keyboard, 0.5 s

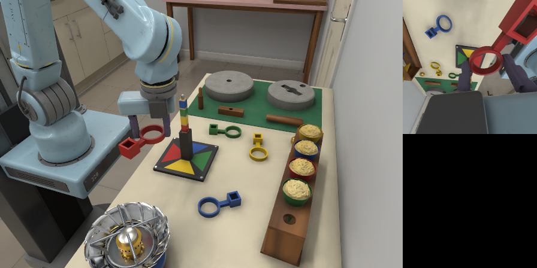R -86 351 473, 0 100 0, -100 0 -3, 52. Base. Camera 568, -2 61 79, 100 3 0

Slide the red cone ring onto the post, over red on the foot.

> a14 r58 w71 q52 x5
